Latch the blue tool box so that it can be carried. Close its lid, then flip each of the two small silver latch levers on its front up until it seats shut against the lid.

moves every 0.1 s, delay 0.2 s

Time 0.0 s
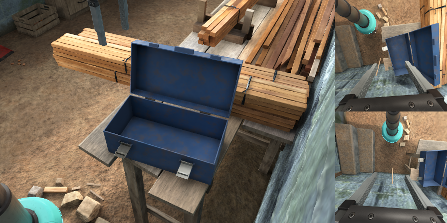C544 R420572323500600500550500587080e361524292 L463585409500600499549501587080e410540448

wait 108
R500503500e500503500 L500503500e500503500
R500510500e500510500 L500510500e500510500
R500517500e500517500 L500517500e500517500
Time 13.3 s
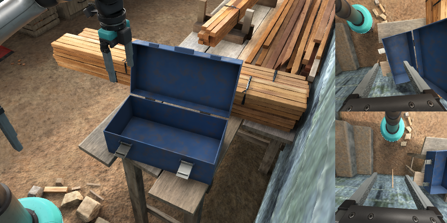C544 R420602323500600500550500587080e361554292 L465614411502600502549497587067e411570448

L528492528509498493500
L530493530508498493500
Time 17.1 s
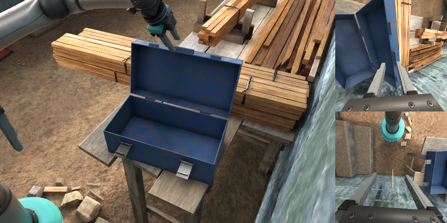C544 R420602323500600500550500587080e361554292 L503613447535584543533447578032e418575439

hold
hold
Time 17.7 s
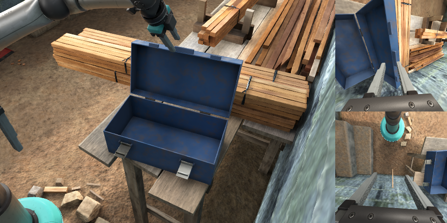C544 R420602323500600500550500587080e361554292 L503613447535584543533447578032e418575439

hold
L505507506504498499500
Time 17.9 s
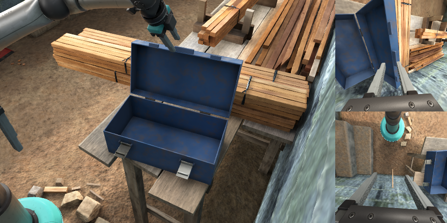C544 R420602323500600500550500587080e361554292 L503613447535584543533447578032e418575439

L511514512508496498500
L514519515509496498500
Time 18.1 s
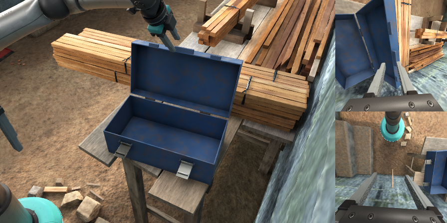C544 R420602323500600500550500587080e361554292 L503613447535583543533446578032e418575439

L514522517508496498500
L512522518
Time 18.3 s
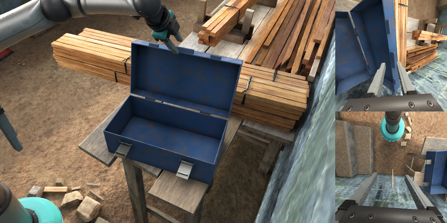C544 R420602323500600500550500587080e361554292 L506617450534579550529440575032e420576437

L509521515
L504515506501500500500
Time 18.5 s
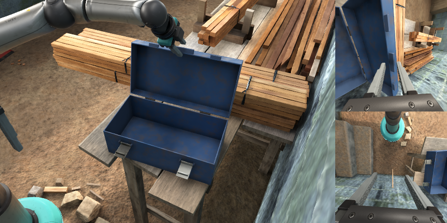C544 R420602323500600500550500587080e361554292 L509622454534576555526436572032e422579434

L500507496502500500500
L496499486504500499500
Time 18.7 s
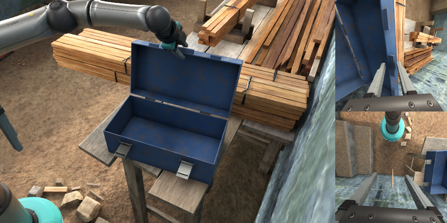C544 R420602323500600500550500587080e361554292 L511626457534576555526436572032e424582433

L493496478505499499500
L491496470507499499500
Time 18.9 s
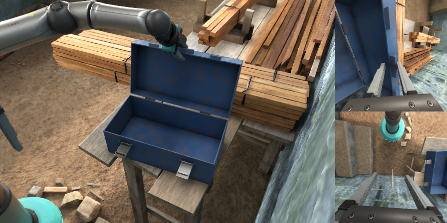C544 R420602323500600500550500587080e361554292 L510627456534575557526434571033e424582432

L489497464508499498500
L488499460509500498500
